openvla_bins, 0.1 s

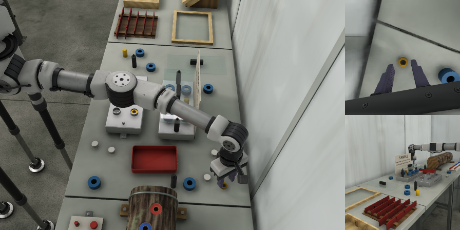R 178 218 1015, 3 70 72, -86 38 -34, 36. Base. Camera 968, 4 -62 -78

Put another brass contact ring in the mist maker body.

127 131 133 128 128 128 83 128 128 128
